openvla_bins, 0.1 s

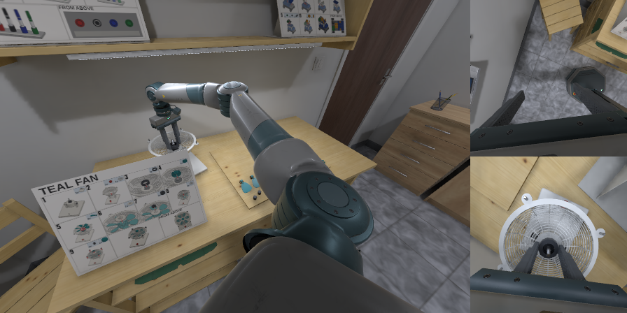R -318 -65 810, 0 77 64, -56 53 -63, 51. L -568 388 -120, 0 76 64, 56 -53 63, 128. Base. Head -56 40. Camera 607, 0 -76 -64

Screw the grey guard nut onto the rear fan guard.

128 129 129 128 128 128 81 128 128 128 128 128 128 255 128 128 128 128 128
